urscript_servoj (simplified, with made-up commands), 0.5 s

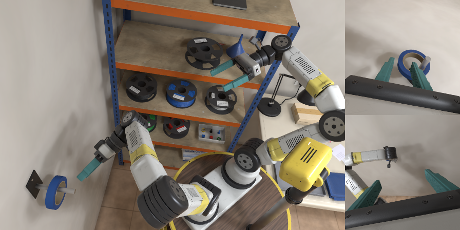R joints -5 -30 -17 114 48 86 112, 324 -87 246, 27 87 -41, 88 -39 -27, 110. L joints 105 28 111 129 91 -99 -123, 378 486 28, -2 85 -53, -43 47 77, 42. Camera -96 583 945, 43 -46 -78, -62 -77 11
right: servoj([-0.0880, -0.5269, -0.2969, 1.9900, 0.8377, 1.5012, 1.9634])
right: rq_move(0)
left: servoj([1.8342, 0.4918, 1.9324, 2.2598, 1.5912, -1.7323, -2.1383])
left: rq_move(157)

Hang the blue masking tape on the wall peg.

left: servoj([1.8606, 0.3983, 2.0786, 2.2372, 1.7433, -1.7737, -2.1268])
